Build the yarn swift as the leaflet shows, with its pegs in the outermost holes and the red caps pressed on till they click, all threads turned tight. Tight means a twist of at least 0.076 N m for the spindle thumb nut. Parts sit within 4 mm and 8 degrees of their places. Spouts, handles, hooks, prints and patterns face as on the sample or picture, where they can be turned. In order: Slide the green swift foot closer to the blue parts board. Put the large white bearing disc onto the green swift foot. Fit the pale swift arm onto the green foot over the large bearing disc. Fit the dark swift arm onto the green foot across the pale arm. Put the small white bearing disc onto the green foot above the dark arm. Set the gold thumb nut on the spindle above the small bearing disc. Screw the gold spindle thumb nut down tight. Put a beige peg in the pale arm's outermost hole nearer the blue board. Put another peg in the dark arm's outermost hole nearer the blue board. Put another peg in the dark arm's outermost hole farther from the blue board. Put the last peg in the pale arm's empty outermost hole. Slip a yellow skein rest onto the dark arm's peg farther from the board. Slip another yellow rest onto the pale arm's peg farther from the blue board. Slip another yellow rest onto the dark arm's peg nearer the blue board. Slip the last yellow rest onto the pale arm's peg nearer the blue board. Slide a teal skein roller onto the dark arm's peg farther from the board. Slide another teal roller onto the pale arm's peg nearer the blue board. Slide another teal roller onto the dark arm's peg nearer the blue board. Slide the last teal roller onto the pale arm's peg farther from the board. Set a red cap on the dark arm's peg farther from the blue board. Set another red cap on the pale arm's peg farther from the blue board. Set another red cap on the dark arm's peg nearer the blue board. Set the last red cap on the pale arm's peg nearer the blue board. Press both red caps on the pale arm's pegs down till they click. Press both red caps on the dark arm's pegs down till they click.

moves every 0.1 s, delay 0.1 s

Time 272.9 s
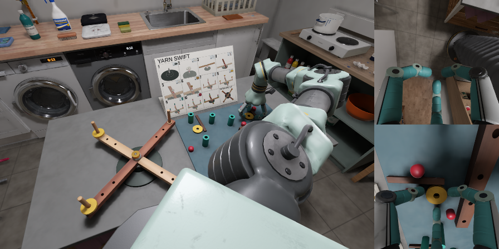C547 R574652407500600500488500401050t500466638i528516637m472516637e585568341 L381585203500600500547500588022t500519633i517490633m484491633e393532134 E439547

R501490498500494500500t500498500i500500496m500500496
R501492499500495500500t500497498i501501495m499501495
Rt500500496i501501498m498501498
R500496499500498500500t500500497i502501499m497501499
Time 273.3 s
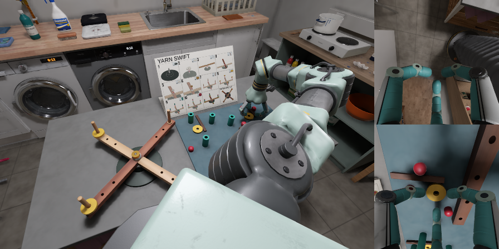C547 R574650406500600500494500400048t500467636i527516635m473516635e585567341 L381585203500600500547500588022t500519633i517490633m484491633e393532134 E439547

R500497499
Ri502501499
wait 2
R500503499e498506501
R500508499
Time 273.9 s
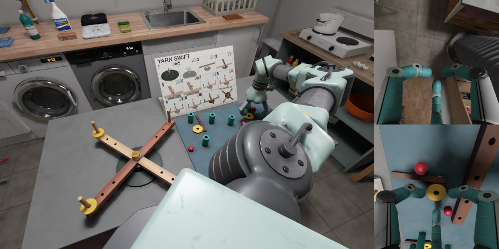C547 R574649406500600500495500400050t500467634i528516634m471516634e585566341 L381585203500600500547500588022t500519633i517490633m484491633e393532134 E439547

R500515499
R501518499
R501516499
R501513499
